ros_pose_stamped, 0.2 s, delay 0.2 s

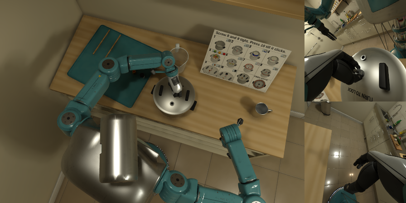R 330 -382 237, 14 27 -95, -41 -86 -30, 66, tips 15 7 124, 21 88 125, 4 88 125. L 465 -22 190, 0 -1 -100, 49 87 -1, 13, tips 14 -32 124, 24 -61 126, 6 -59 125. Base. Camera 60 -190 1395, 23 19 -95, 51 -86 -5
right_pose: {position: {x: 0.3302, y: -0.3820, z: 0.2372}, orientation: {x: -0.964, y: 0.219, z: -0.037, w: 0.148}}
right_gripper: {position: 0.0662}
right_thumb: {thumb_x: 0.0148, thumb_y: 0.0065, thumb_z: 0.1239}
right_index: {index_x: 0.0213, index_y: 0.0875, index_z: 0.1253}
right_middle: {middle_x: 0.0039, middle_y: 0.0878, middle_z: 0.1254}
left_pose: {position: {x: 0.4645, y: -0.0216, z: 0.1904}, orientation: {x: 0.256, y: 0.967, z: -0.004, w: 0.001}}
left_gripper: {position: 0.0129}
left_thumb: {thumb_x: 0.0144, thumb_y: -0.0321, thumb_z: 0.1243}
left_index: {index_x: 0.0240, index_y: -0.0610, index_z: 0.1259}
left_middle: {middle_x: 0.0064, middle_y: -0.0591, middle_z: 0.1250}
base: {forward: 0.0000, left: 0.0000, turn_left: 0.000}

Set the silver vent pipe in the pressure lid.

right_pose: {position: {x: 0.3299, y: -0.3818, z: 0.2374}, orientation: {x: -0.964, y: 0.219, z: -0.037, w: 0.148}}
right_gripper: {position: 0.0659}
right_thumb: {thumb_x: 0.0142, thumb_y: 0.0059, thumb_z: 0.1239}
right_index: {index_x: 0.0213, index_y: 0.0873, index_z: 0.1253}
right_middle: {middle_x: 0.0039, middle_y: 0.0876, middle_z: 0.1253}
left_pose: {position: {x: 0.4636, y: -0.0195, z: 0.1934}, orientation: {x: 0.255, y: 0.967, z: 0.001, w: -0.001}}
left_gripper: {position: 0.0000}
left_thumb: {thumb_x: 0.0184, thumb_y: -0.0471, thumb_z: 0.1193}
left_index: {index_x: 0.0214, index_y: -0.0485, index_z: 0.1221}
left_middle: {middle_x: 0.0064, middle_y: -0.0551, middle_z: 0.1234}
